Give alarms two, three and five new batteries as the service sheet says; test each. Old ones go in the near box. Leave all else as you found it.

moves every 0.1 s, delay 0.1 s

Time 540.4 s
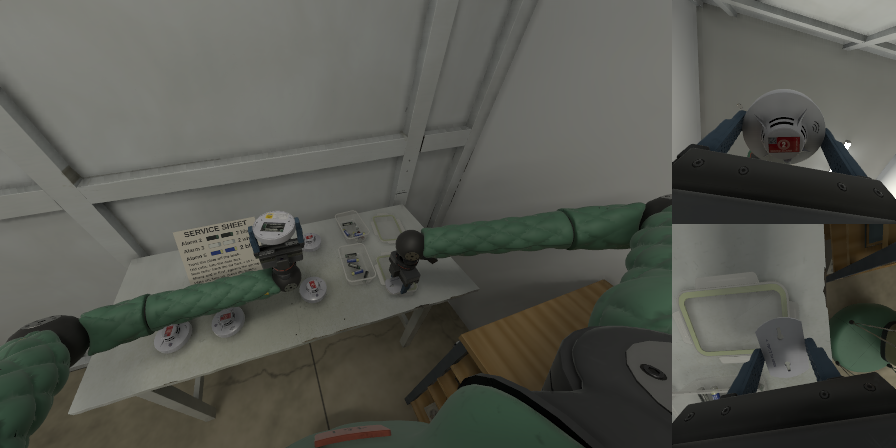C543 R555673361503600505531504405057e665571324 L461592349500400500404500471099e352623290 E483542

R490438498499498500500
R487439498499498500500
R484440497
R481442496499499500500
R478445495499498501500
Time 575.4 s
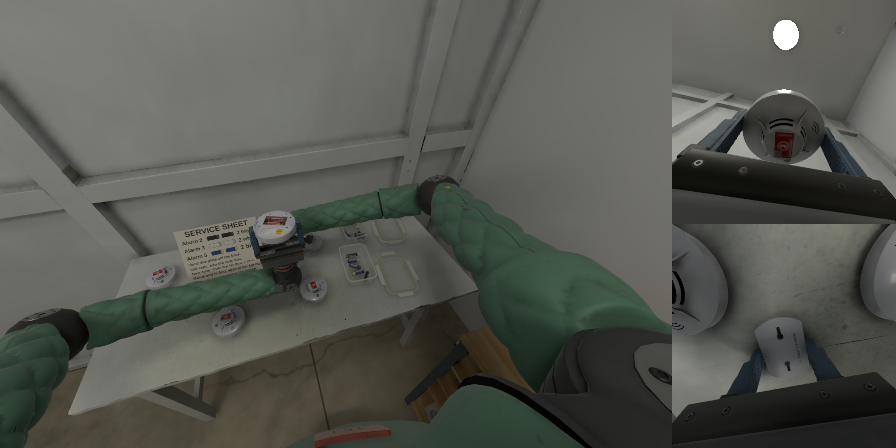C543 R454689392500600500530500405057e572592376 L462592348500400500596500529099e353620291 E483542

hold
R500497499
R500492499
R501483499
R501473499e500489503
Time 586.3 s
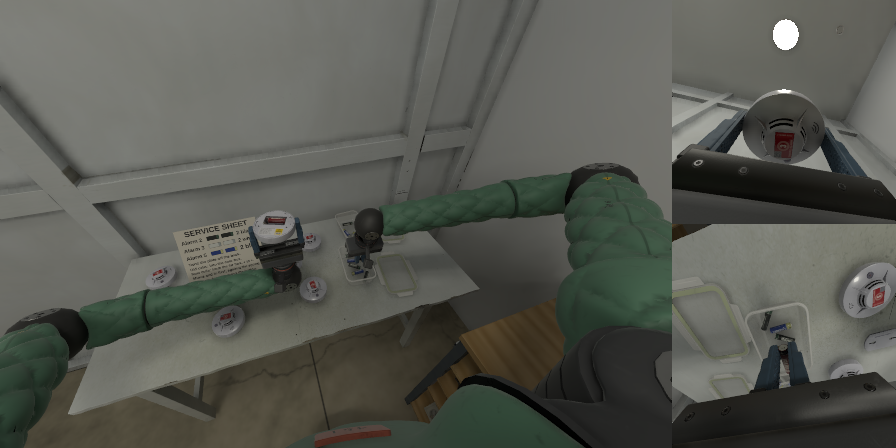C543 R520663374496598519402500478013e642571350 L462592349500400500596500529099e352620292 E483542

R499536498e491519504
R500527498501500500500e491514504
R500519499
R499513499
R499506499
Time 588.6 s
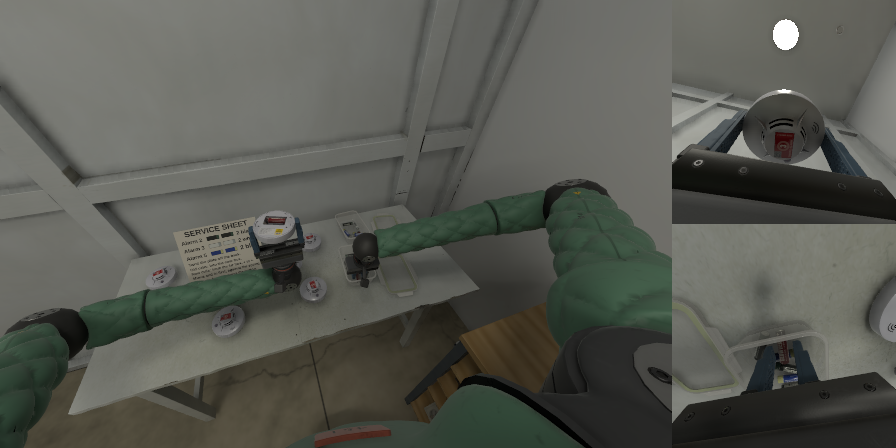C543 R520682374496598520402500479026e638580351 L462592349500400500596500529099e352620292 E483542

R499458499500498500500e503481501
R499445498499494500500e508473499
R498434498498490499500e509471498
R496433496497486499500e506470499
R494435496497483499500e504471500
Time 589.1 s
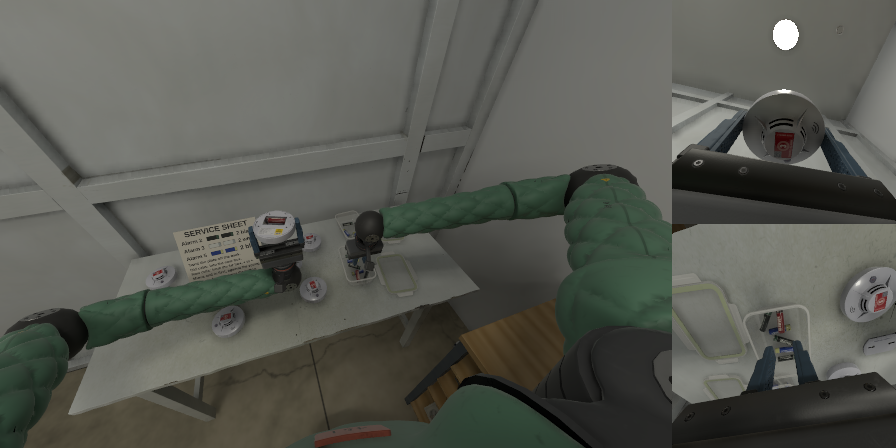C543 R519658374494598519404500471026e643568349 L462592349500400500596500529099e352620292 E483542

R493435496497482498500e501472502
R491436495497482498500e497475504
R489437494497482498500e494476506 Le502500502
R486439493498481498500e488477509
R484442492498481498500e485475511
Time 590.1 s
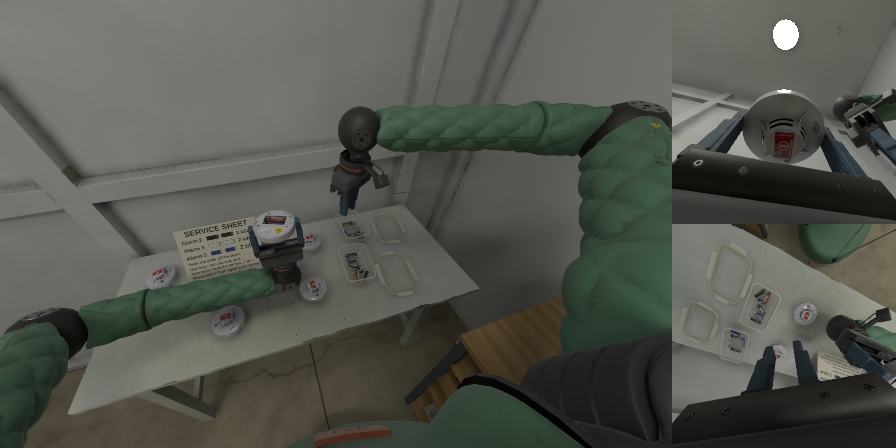C543 R505595367493600505443500418026e634540356 L462592349500400500596500529099e352620292 E483542

R451469479498482497500e446478529
R444474476499482497500e436481530
R442479475499483498500e433487527
R445481476499483498500e435486522
R453484479499485498500
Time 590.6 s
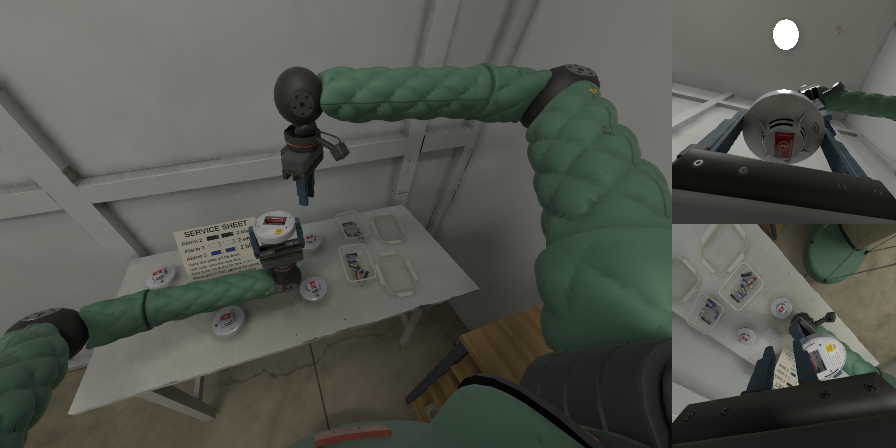C543 R478580356497600500473499404026e604528370 L462592349500400500596500529099e353620292 E483542

R464489483500488498500
R479499489500491499500
R490503494500494500500
hold
hold
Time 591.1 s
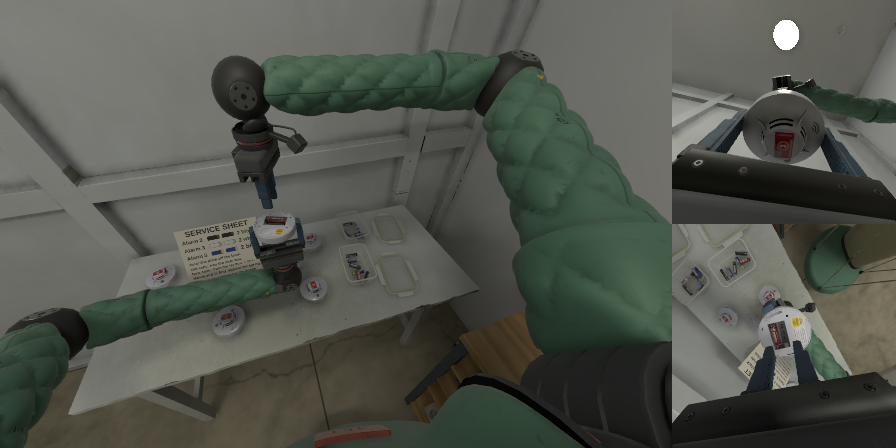C543 R462577349501600499494499400026e585525376 L462592349500400500596500529099e353620292 E483542

R501499499
hold
hold
hold
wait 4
R501499498
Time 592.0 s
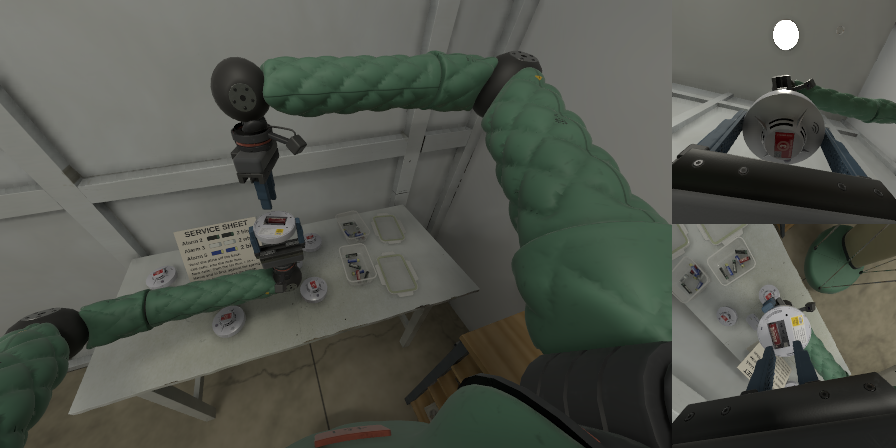C543 R462577349500600499494499400026e584525376 L462592349500400500596500529099e353620292 E483542

hold
hold
hold
R501504498499500504500
R502510498497501509500
R504515498496501514500
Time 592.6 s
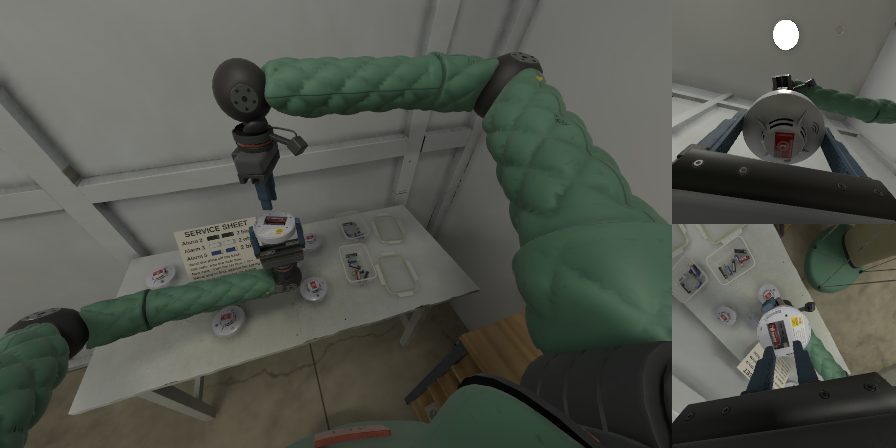C543 R462578349498600498494498400026e586526376 L462592349500400500596500529099e353620292 E483542

R505518498495501517500
R505518498496501515500
R504518498497501512500e526527494
R501514498498500507500e515518496
R499511498499500503500
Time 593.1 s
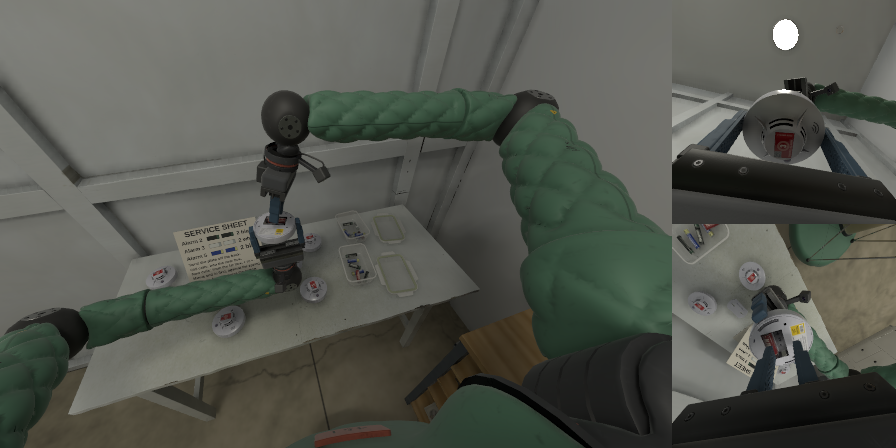C543 R464588348473596492494490401026e602541373 L462592349500400500596500529099e352620292 E483542

R498507498
R499505499
R501503499
R502502498
R502501498
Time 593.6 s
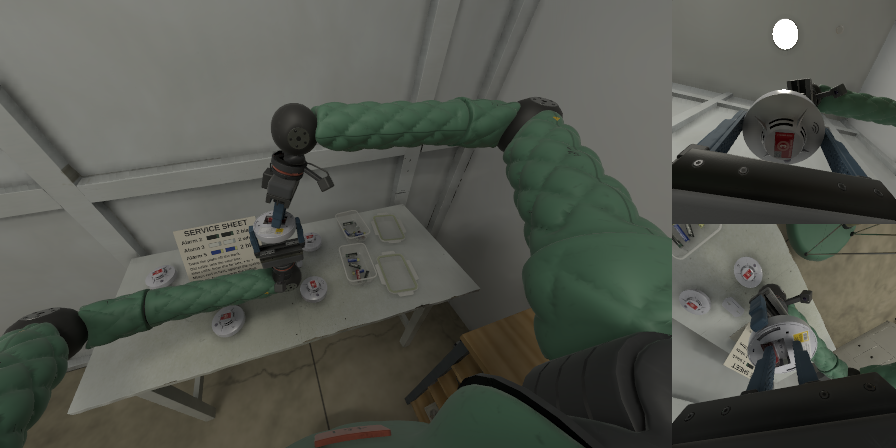C543 R464591349471595491494489401026e604544373 L462592349501400500596501529099e353620292 E483542

R503501498
R504501498
R504501498
R504501498
R504500498
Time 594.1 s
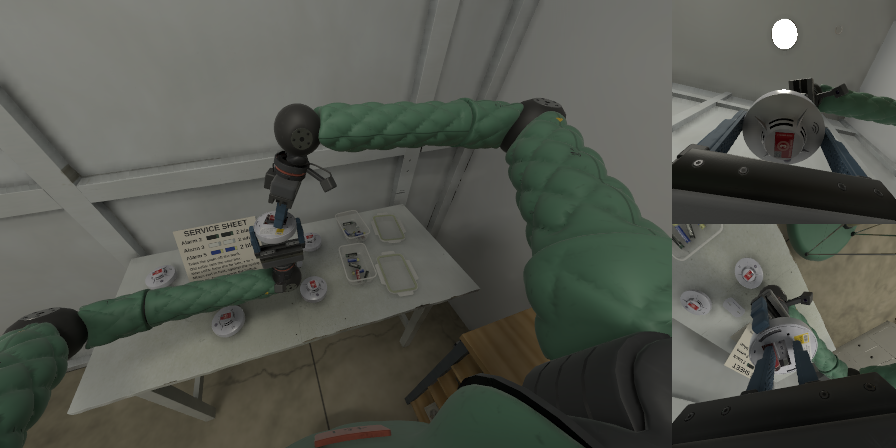C543 R466591349470595491494489401026e606544372 L462592349501400500596501529099e353620292 E483542

R502498498
R500496498
R498492498
R498489499500500498500
R494488506504500493500
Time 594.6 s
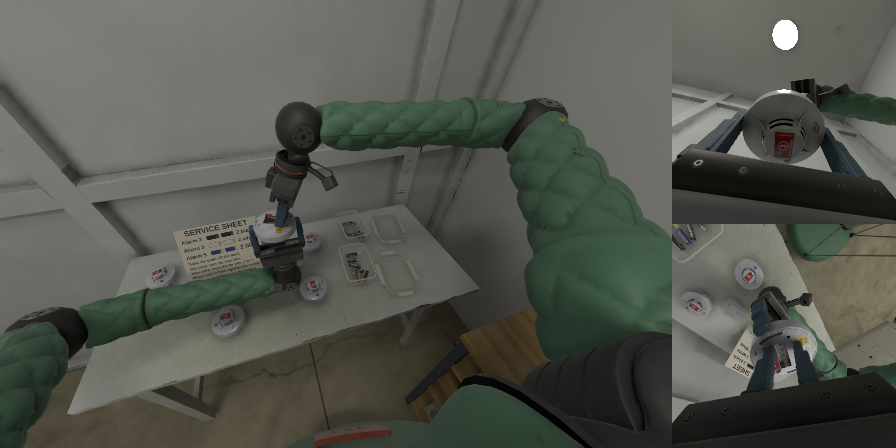C543 R466590348470595491494489401026e606543372 L462591349500400500596500529099e353620292 E483542

R489489512507499487500
R483491510507499483500
R480495506504500483500
R483502503502500487500
R490510501501500492500e473498506
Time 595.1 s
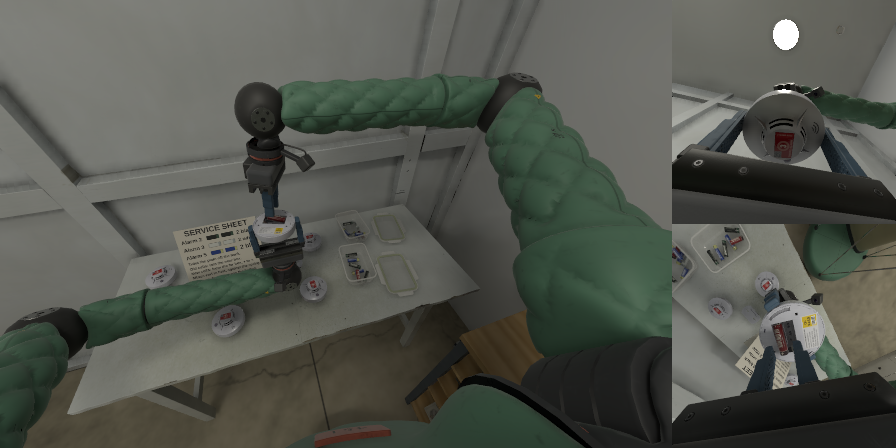C543 R460585353493600498494498400026e587532377 L462591349500400500596500529099e353620292 E483542

R497513499500500496500e484504504
R500513498e494509503
R501508498e499509502
hold
hold
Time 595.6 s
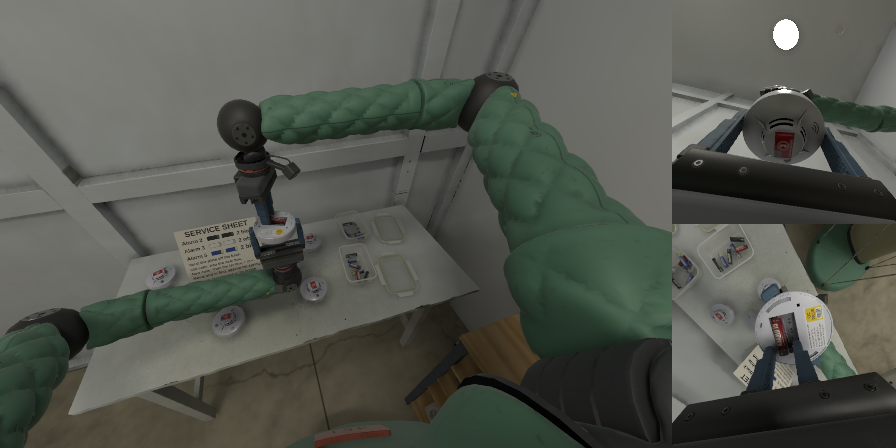C543 R457592354500600499494499400026e580533378 L462593348500400500596500529099e353620292 E483542

hold
R500499499500500500474
hold
hold
hold
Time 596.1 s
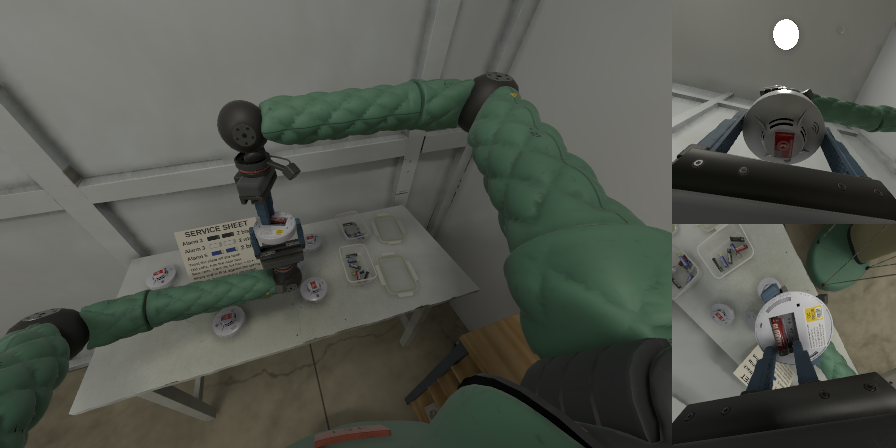C543 R457593354500600499494499400018e580533378 L462593349500400500596500529099e353620292 E483542

hold
hold
R500494498
R501487499
R505478501501499499500
R512476506500498498500
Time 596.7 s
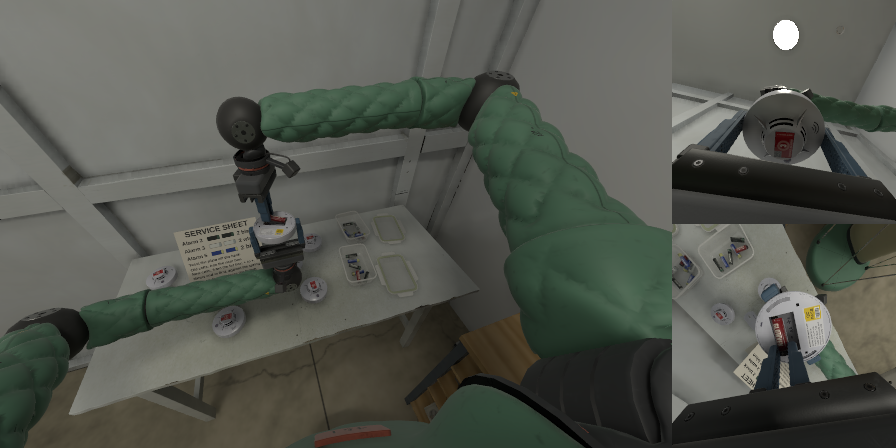C543 R457590354500600499494499400013e580532378 L462592349500400500596500529099e353620292 E483542

R529487516500498498500
R546504527500498497500e543509491
R556514533500497497500e551514488
R558516534500497497500e551514485
R555518532501497496500
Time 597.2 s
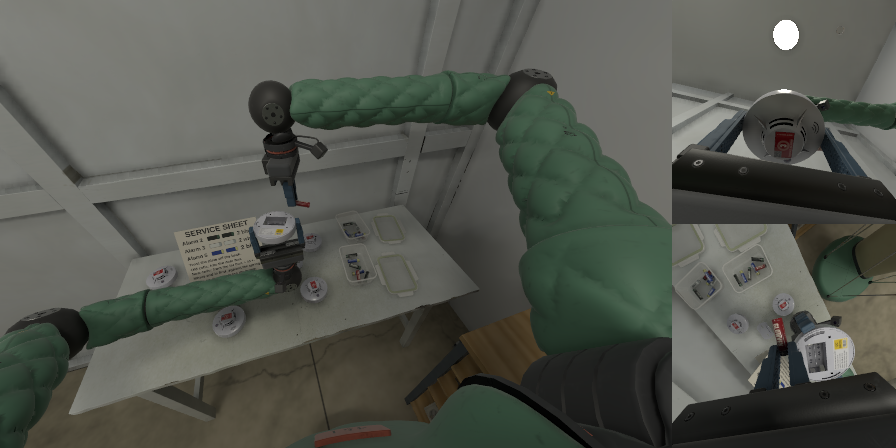C543 R475588365504600499498499400013e598532374 L462592349500400500596500529099e353620292 E483542

R550521530501498496500
R542527525501498496500
R534534521501497496500
R527539517501497496500e513517495
R524544514500497497500
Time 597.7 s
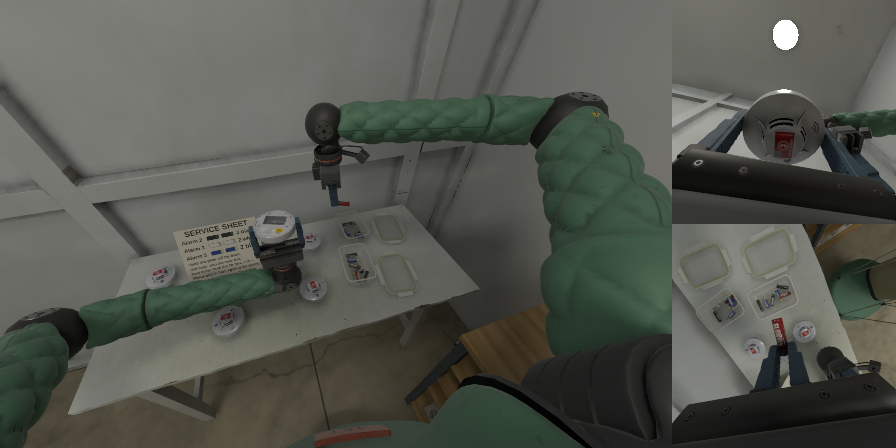C543 R500601380511599500503499400013e619541366 L462592349500400500596500529099e352620292 E483542

R520547511501497497500
R517551509501497497500
R513555507501497497500e497524503
R511557505501497497500e493522504
R508559503501498497500
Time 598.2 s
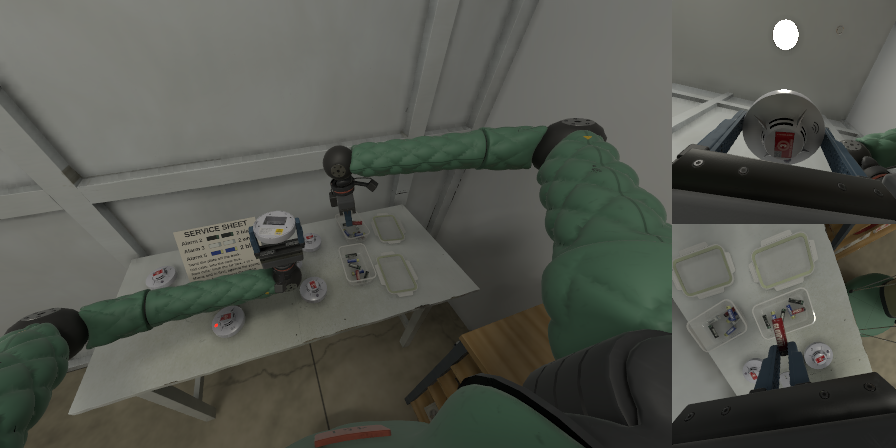C543 R510629387516599501508499400013e624552364 L462592349500400500596500529099e352620292 E483542

R506560503501498497500
R503558502501498498500e486527506
R502559500e487526505
R501552499
R500545499
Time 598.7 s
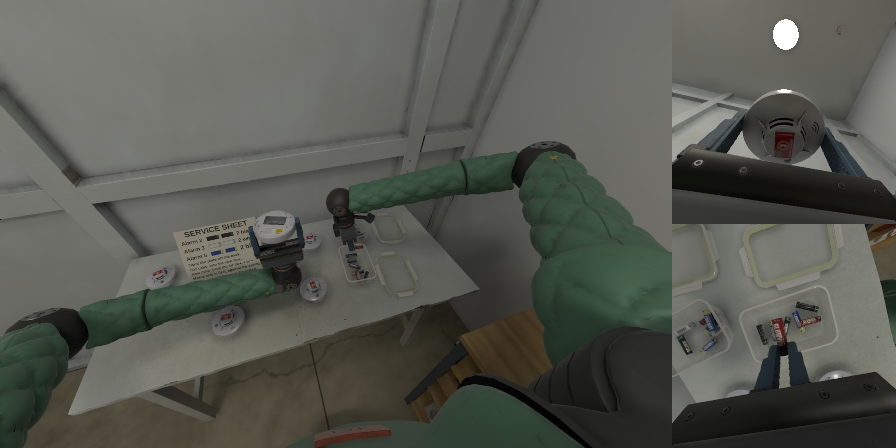C543 R514662388521598502512500401013e619565365 L462592349500400500596500529099e353620292 E483542

R499537498
R499530498
R499520499
R499513499
R500506499
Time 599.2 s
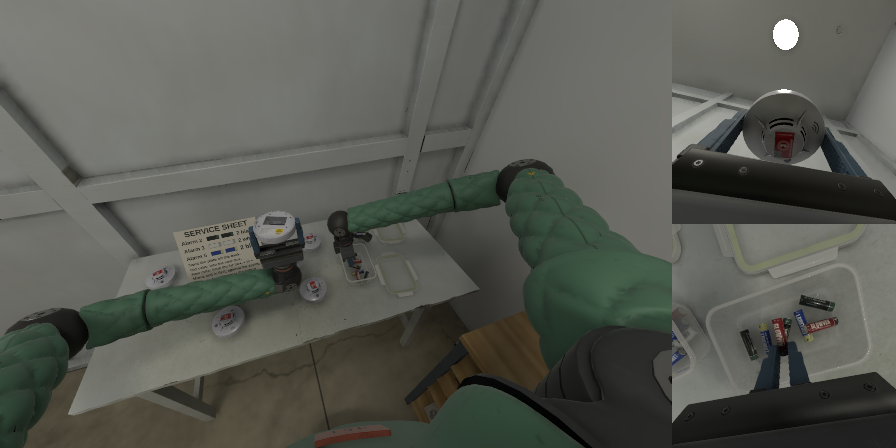C543 R514682388521598502512500401013e616575366 L462592349500400500596500529099e353620292 E483542

hold
R500498499
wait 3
R498498499
hold
hold
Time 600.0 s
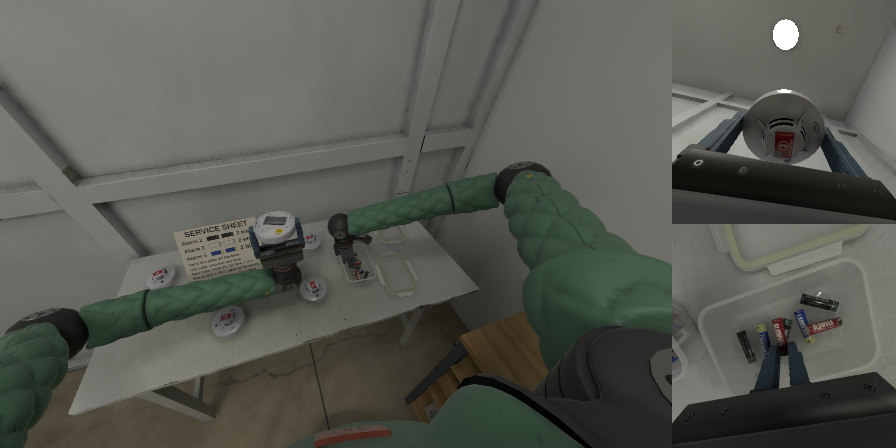C543 R514684388520598502512500401013e616577366 L462592349500400500596500529099e353620292 E483542

hold
R500498499500500499513
Re492499504
hold
hold
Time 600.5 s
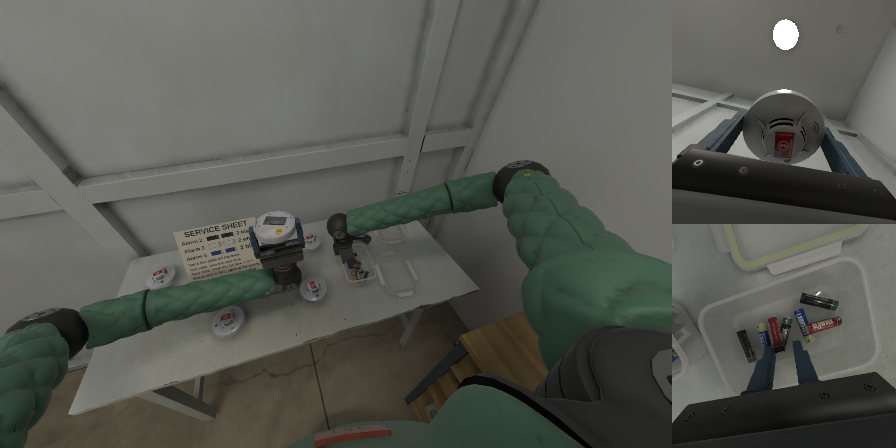C543 R514684388521598502512500401026e615576366 L462592349500400500596500529099e352620292 E483542

R500497499
R500492499
R499483499
R499474498
R500467506500499501500
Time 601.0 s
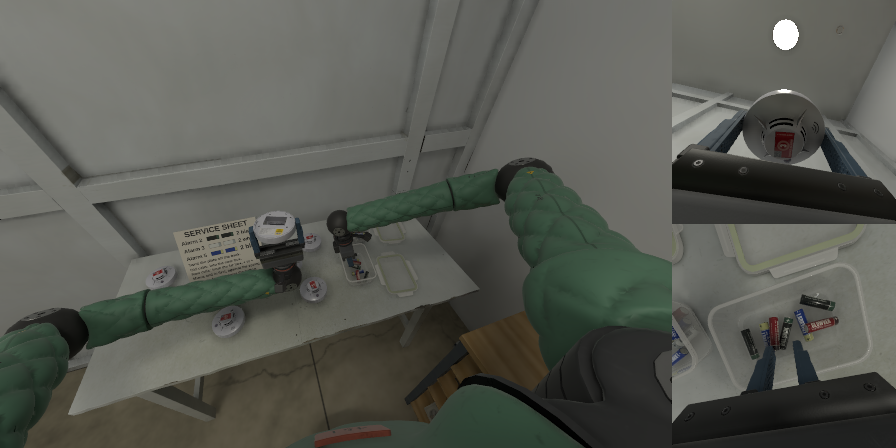C543 R514679388521598502512500401026e615574366 L462592349500400500596500529099e353620292 E483542

R503465519500498502500
R506471536500497503500e504485500
R508481551499496505500e500491501
R509487560499496506500e499496501
R510488563499496506500e495498503
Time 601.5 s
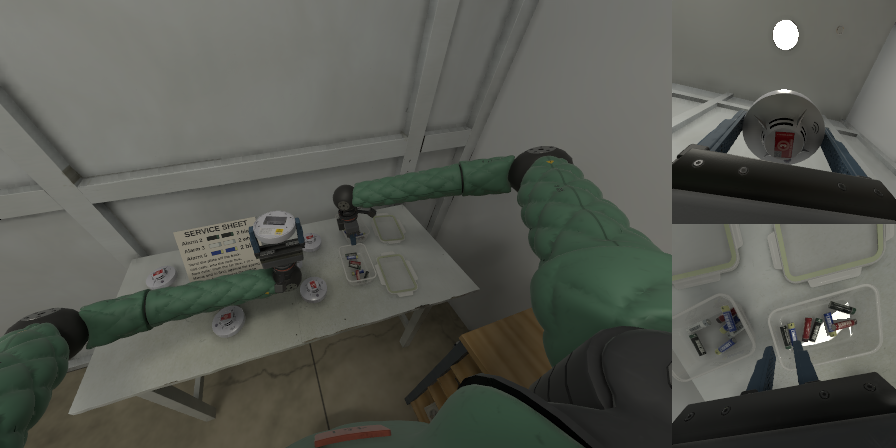C543 R517665407515599502517500401026e620567365 L462592349500400500596500529099e353620292 E483542

R511488563499495506500e491499505
R510488563499495506500
R509488557500496505500
R508490549500496505500
R506495536500496504500
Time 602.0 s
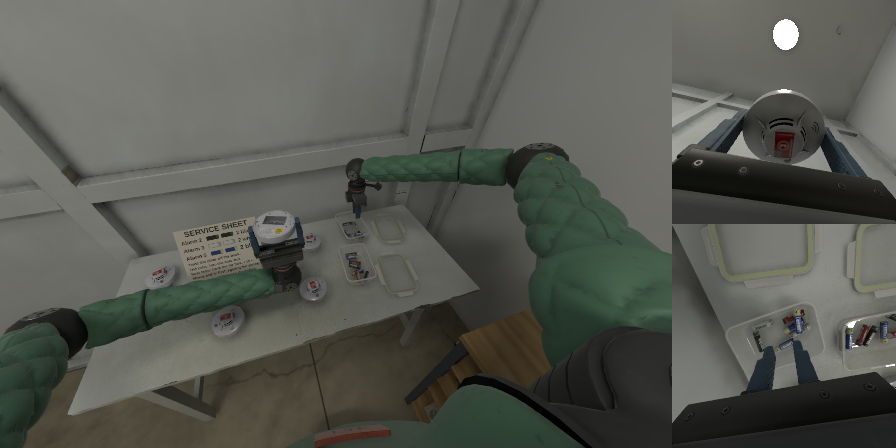C543 R522660439504600500525499403026e618565366 L462592348500400500596500529099e352620291 E483542

R504502521500498503500
R500505509500499502500e486506506
hold
R499499499
hold
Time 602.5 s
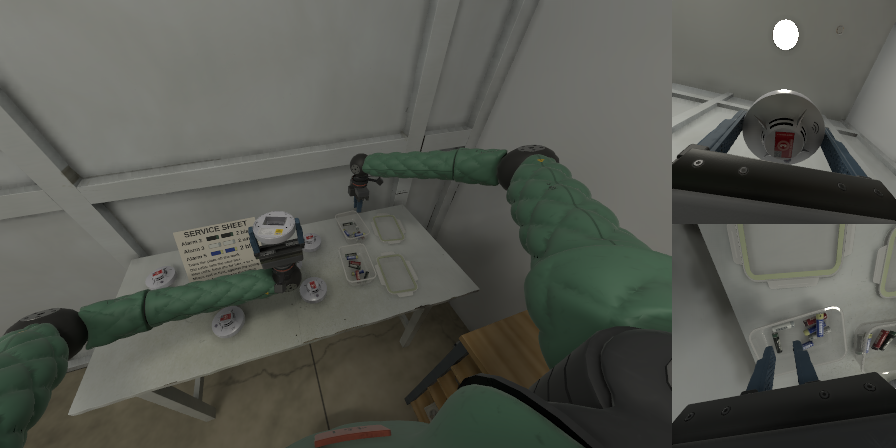C543 R523662448500600499528499404026e614567367 L462592348500400500596500529099e352620291 E483542

hold
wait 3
R500505499501498500532
R500515499501497500500
R501528500500496499500
R501535500500497499500
